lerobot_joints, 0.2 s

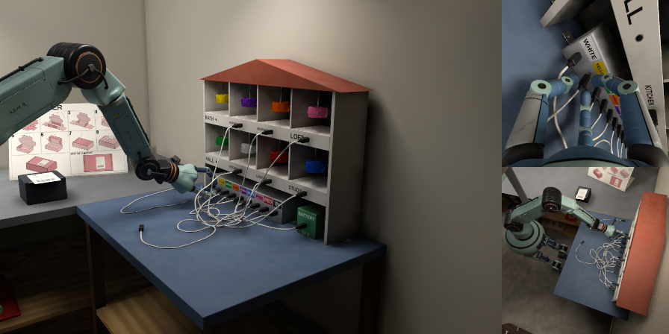R joints -20 46 93 30 -37 39, 695 195 42, 90 3 -44, 25 -86 45, 23, tips 0 -19 147, 17 10 146, -17 10 147. Torso joints 208. Base. Camera -17 -975 454, 58 78 -24, 80 -59 1
{"j1.pos": -20.0, "j2.pos": 46.2, "j3.pos": 93.3, "j4.pos": 30.4, "j5.pos": -36.6, "j6.pos": 39.3, "grip.pos": 16, "thumb_x.pos": 0.0, "thumb_y.pos": -19.4, "thumb_z.pos": 146.5, "index_x.pos": 16.5, "index_y.pos": 9.9, "index_z.pos": 146.3, "middle_x.pos": -17.1, "middle_y.pos": 9.6, "middle_z.pos": 146.5, "t1.pos": 208.0, "forward.pos": 0.0, "left.pos": 0.0, "turn_left.pos": 0.0}

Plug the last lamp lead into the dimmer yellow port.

{"j1.pos": -19.5, "j2.pos": 46.7, "j3.pos": 91.3, "j4.pos": 31.1, "j5.pos": -33.9, "j6.pos": 38.3, "grip.pos": 16, "thumb_x.pos": 0.0, "thumb_y.pos": -19.3, "thumb_z.pos": 146.5, "index_x.pos": 16.6, "index_y.pos": 10.1, "index_z.pos": 146.3, "middle_x.pos": -16.9, "middle_y.pos": 9.3, "middle_z.pos": 146.4, "t1.pos": 208.0, "forward.pos": 0.1, "left.pos": 0.1, "turn_left.pos": 0.0}
